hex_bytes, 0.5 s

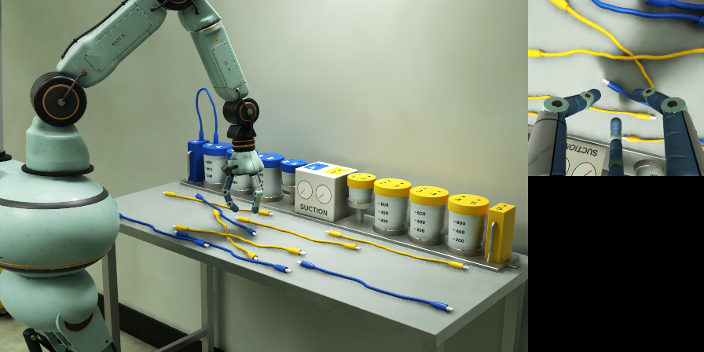R -38 599 1850, 8 99 -8, -49 11 86, 51, tips 0 -34 147, 29 17 147, -29 17 147. Base. Camera 676, 0 27 96, 100 0 0

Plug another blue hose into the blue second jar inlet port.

7F18037F77678427B8A37800800800800800800800800800800800800
